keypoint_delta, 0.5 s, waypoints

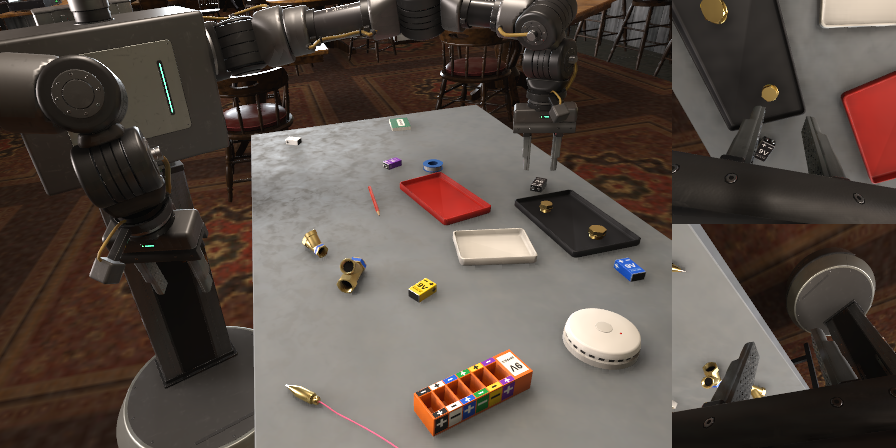R -249 393 533, 2 96 26, -100 1 5, 55. L 382 430 906, 4 100 -1, -95 4 31, 40. Base. Camera 547, -4 51 86, 100 9 0

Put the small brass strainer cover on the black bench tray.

R500500500 L496489500499500500499501501 B500500500
